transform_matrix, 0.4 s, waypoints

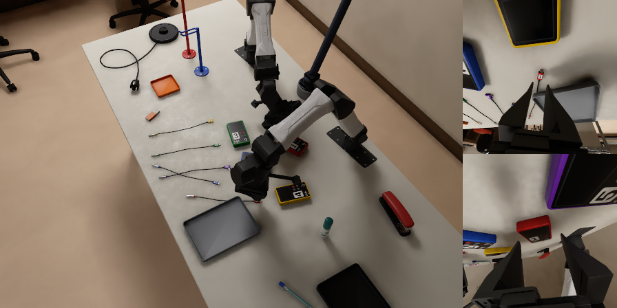R 243 118 49, -21 63 -75, -96 -27 4, 75. L 483 288 41, 19 -18 -97, 66 75 -1, 24. Camera 931 793 1178, -33 -49 -80, -82 58 -1
right matrix: 0.179 -0.961 -0.211 0.243 -0.728 -0.274 0.628 0.118 -0.662 0.041 -0.749 0.049; gripper: 0.075
left matrix: -0.730 0.658 0.187 0.483 0.633 0.753 -0.179 0.288 -0.259 -0.012 -0.966 0.041; gripper: 0.024

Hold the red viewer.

right matrix: 0.202 -0.960 -0.193 0.247 -0.696 -0.279 0.662 0.125 -0.689 0.000 -0.724 0.034
left matrix: -0.736 0.650 0.190 0.485 0.627 0.760 -0.173 0.286 -0.257 -0.008 -0.966 0.013
